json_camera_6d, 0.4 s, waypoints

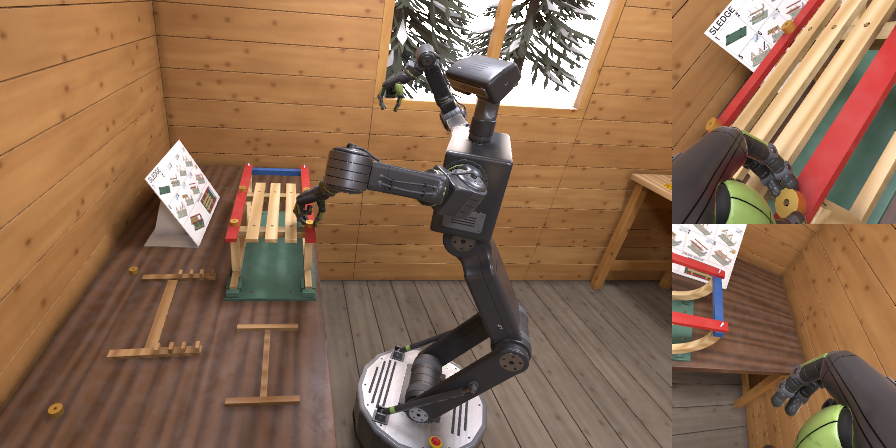R 207 -452 1578, -7 87 48, -87 -29 39, 34, tips 15 22 125, 24 71 126, 6 72 126, -10 40 66, -22 39 60. L -80 -10 1276, -8 88 48, 94 23 -27, 18, tips 16 -30 124, 24 -63 124, 6 -64 125, -9 -41 58, -21 -39 53. Base. Camera 831, 7 -87 -48
{"right": {"position": [0.207, -0.452, 1.578], "rotation": [-0.483, 0.392, -0.783, -0.873, -0.290, 0.393], "gripper": 0.034, "thumb": [0.015, 0.022, 0.125], "index": [0.024, 0.071, 0.126], "middle": [0.006, 0.072, 0.126], "ring": [-0.010, 0.040, 0.066], "little": [-0.022, 0.039, 0.060]}, "left": {"position": [-0.080, -0.010, 1.276], "rotation": [0.343, -0.426, 0.837, 0.936, 0.227, -0.268], "gripper": 0.018, "thumb": [0.016, -0.030, 0.124], "index": [0.024, -0.063, 0.124], "middle": [0.006, -0.064, 0.125], "ring": [-0.009, -0.041, 0.058], "little": [-0.021, -0.039, 0.053]}, "base": [0.000, 0.000, 0.000]}

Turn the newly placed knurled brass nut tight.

{"right": {"position": [0.207, -0.452, 1.578], "rotation": [-0.483, 0.392, -0.783, -0.873, -0.290, 0.393], "gripper": 0.035, "thumb": [0.015, 0.022, 0.125], "index": [0.024, 0.072, 0.126], "middle": [0.006, 0.071, 0.126], "ring": [-0.010, 0.040, 0.066], "little": [-0.021, 0.039, 0.059]}, "left": {"position": [-0.079, -0.008, 1.274], "rotation": [0.848, -0.190, 0.494, 0.523, 0.447, -0.726], "gripper": 0.003, "thumb": [0.014, -0.041, 0.121], "index": [0.023, -0.059, 0.123], "middle": [0.006, -0.058, 0.123], "ring": [-0.010, -0.042, 0.056], "little": [-0.021, -0.041, 0.052]}, "base": [0.000, 0.000, 0.000]}
